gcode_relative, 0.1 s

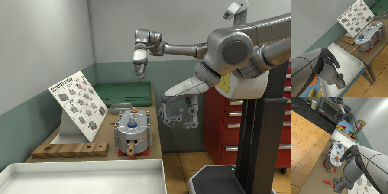R 555 63 1025, 1 -1 -100, 18 98 -1, 39, tips 13 13 128, 16 89 129, 7 47 80, -11 44 71. L 449 599 1003, 0 0 -100, -97 25 0, 9, tips 17 -32 122, 18 -69 124, 7 -47 80, -10 -44 71. Base. Camera 526 1091 1243, 2 -96 -30, -100 -1 -4

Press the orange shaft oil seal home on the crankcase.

T1 G91 G1 X-4.2 Y-11.8 Z-0.2
T2 G91 G1 X0.0 Y0.0 Z0.0 A0.0 B0.0 C0.0 S9.3
